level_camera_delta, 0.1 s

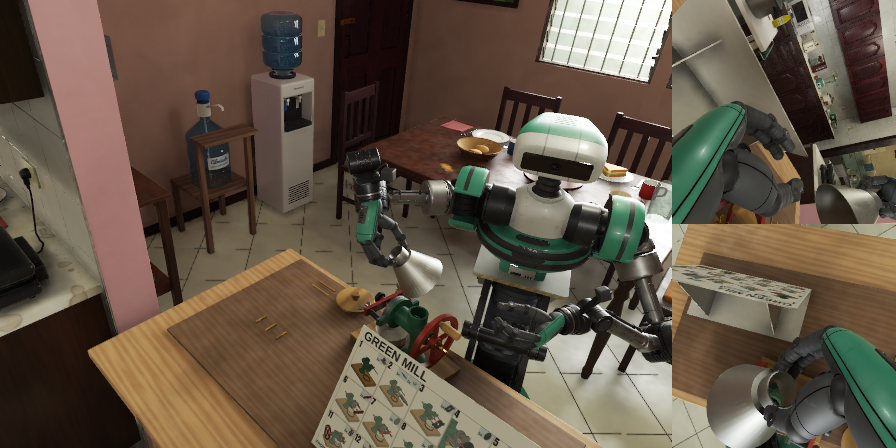R 161 620 898, 72 69 -3, -58 58 -57, 33, tips 15 23 124, 24 70 126, 6 70 125, -10 42 56, -22 42 50. L 384 696 782, -92 -16 36, 39 -28 88, 28, tips 15 -25 124, 24 -68 125, 6 -68 125, -10 -40 66, -21 -39 60. Base. Camera 1026, 2 52 85, 100 -4 0

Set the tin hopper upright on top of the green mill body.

R545500512498498480485t503530490i498483495m499486495r500500500l500500501 L500500501500500500499t500500500i500500500m500500500r500500500l500500500 B500500500
